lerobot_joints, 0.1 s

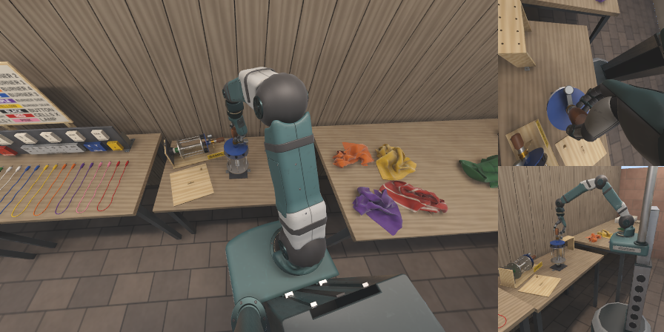R joints -6 31 91 58 159, 621 59 350, 53 28 -80, -71 -37 -60, 38, tips 16 21 124, 21 75 125, 4 74 125. Torso joints 704. Camera 10 154 926, 56 -15 -82, -26 -96 0
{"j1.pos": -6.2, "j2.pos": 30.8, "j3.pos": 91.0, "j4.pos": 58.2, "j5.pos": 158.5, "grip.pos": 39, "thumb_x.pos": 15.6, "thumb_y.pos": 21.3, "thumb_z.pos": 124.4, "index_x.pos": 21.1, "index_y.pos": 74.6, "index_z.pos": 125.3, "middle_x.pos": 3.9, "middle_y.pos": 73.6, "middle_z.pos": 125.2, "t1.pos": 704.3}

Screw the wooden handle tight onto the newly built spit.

{"j1.pos": -6.7, "j2.pos": 30.9, "j3.pos": 90.9, "j4.pos": 58.2, "j5.pos": 166.5, "grip.pos": 24, "thumb_x.pos": 16.6, "thumb_y.pos": 30.5, "thumb_z.pos": 123.0, "index_x.pos": 20.5, "index_y.pos": 70.0, "index_z.pos": 124.7, "middle_x.pos": 4.1, "middle_y.pos": 70.8, "middle_z.pos": 124.6, "t1.pos": 704.3}
